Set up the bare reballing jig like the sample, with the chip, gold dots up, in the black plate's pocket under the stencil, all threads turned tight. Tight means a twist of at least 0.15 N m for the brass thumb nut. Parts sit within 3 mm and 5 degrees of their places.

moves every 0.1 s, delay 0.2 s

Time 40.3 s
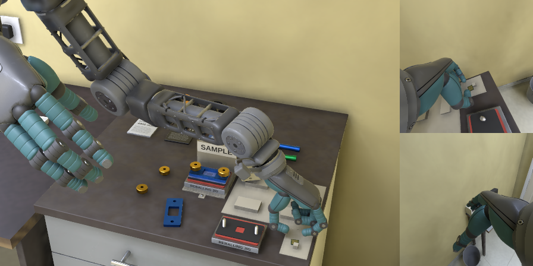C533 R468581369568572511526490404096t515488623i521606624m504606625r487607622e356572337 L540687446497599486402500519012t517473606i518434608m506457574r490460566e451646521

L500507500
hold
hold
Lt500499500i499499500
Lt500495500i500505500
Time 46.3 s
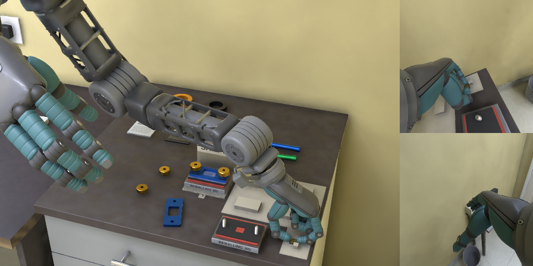C533 R468581369568572511526490404096t515488623i521606624m504606625r487607622e356572337 L540691445497599486402500522003t518467606i519441608m506456565r490459558e450646520

L501490502
L501490502
L500490501
L500494501
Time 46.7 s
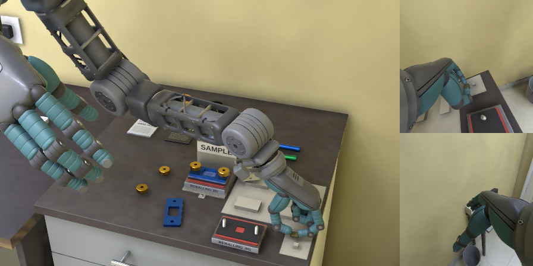C533 R468581369568572511526490404096t515488623i521606624m504606625r487607622e356572337 L540687446497599486402500522004t518467606i518441608m506455565r490458558e451646521

hold
hold
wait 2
L496491500501507496500
L491483500502515492500
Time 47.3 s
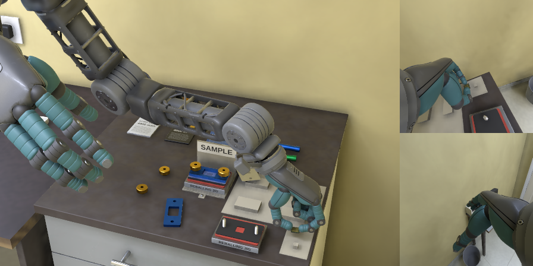C533 R468581369568572511526490404096t515488623i521606624m504606625r487607622e356572337 L540685447497599486402500522004t518467606i518441608m506455565r490458558e451646521

L484482501503525487500
L480487501504533484500
L477492501505538484500
L478494501506540486500
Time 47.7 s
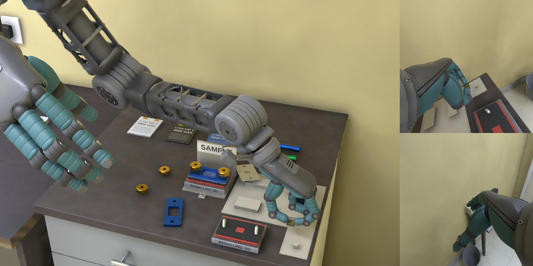C533 R468581369568572511526490404096t515488623i521606624m504606625r487607622e356572337 L537680447505599488409509540004t518467606i518441608m506455565r490458558e451645529

L478497501506541489500
L478499501507541491500
L478502502507541493500
L479504502507541494500
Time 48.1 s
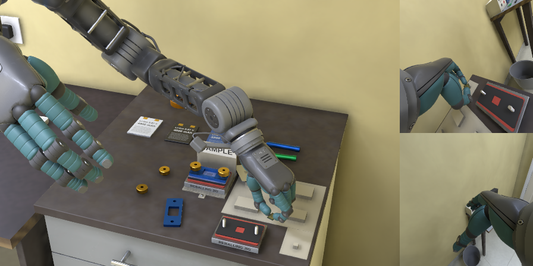C533 R468581369568572511526490404096t515488623i521606624m504606625r487607622e356572337 L528677447519598489447520582004t518467606i518441608m506455565r490458558e456634547

L480508503506541496500
L481511502505539498500e513491494
L485514501502531499500
L490516500500521500500
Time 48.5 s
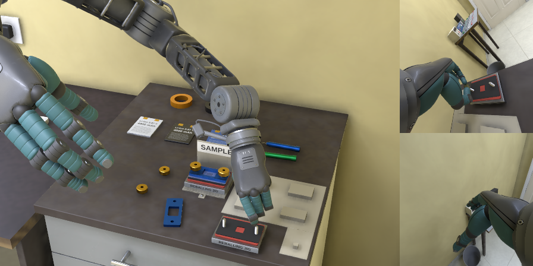C533 R468581369568572511526490404096t515488623i521606624m504606625r487607622e356572337 L519679448522597487502513599004t518467606i518441608m506455565r490458558e466620554

L495511500500510500500
L499504500
hold
L500500500500500500500
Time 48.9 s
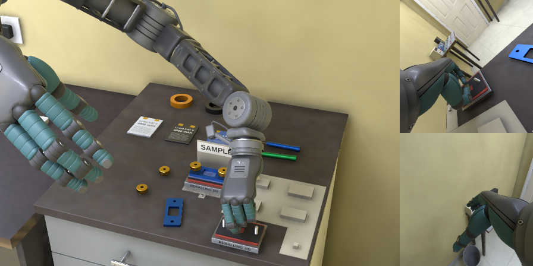C533 R468581369568572511526490404096t515488623i521606624m504606625r487607622e356572337 L514684449518597482534511594004t518467606i518441608m506455565r490458558e467622551

L500500500
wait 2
L500502500500501500500
L499504501500502500500
L499504501500502500500
L500503500
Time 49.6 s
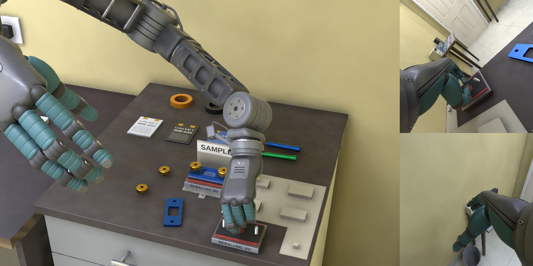C533 R468581369568572511526490404096t515488623i521606624m504606625r487607622e356572337 L515685449518597482534511593004t518467606i518441608m506455565r490458558e467622551

L501503500
L500502500
L499501501
L499500502
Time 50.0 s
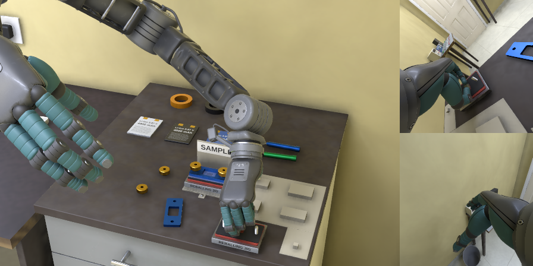C533 R468581369568572511526490404096t515488623i521606624m504606625r487607622e356572337 L514686449518597482536511593004t518467606i518441608m506455565r490458558e467623550

hold
L499500502
hold
L499501502
